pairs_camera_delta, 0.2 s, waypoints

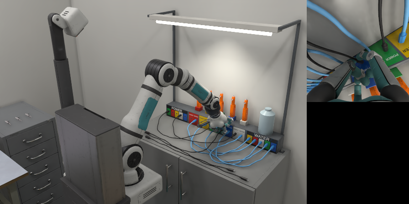R 373 161 1716, 35 65 67, 57 -72 39, 39, tips 0 28 100, 8 -6 143, 16 22 108, -16 22 108, -9 -5 144. Base. Camera 875, -3 -92 -39

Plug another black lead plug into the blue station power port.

position x=+8 y=-7 z=+7 rotation rx=+1.9 ry=+0.6 rz=-1.5 thumb thumb_x=+0 thumb_y=+0 thumb_z=-1 index index_x=-21 index_y=+9 index_z=-16 middle middle_x=+0 middle_y=+0 middle_z=+1 ring ring_x=+0 ring_y=+0 ring_z=+0 little little_x=+20 little_y=+9 little_z=-16 | base forward=+0 left=+0 turn_left=+0.0
